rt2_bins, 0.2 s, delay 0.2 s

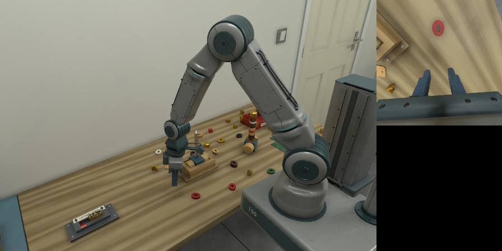R 297 -350 91, 9 -5 -100, 48 88 0, 34. Base. Camera 632 358 769, -43 -75 -50, -86 51 -4

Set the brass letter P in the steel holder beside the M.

0 91 134 126 128 130 110 176 128 128 128
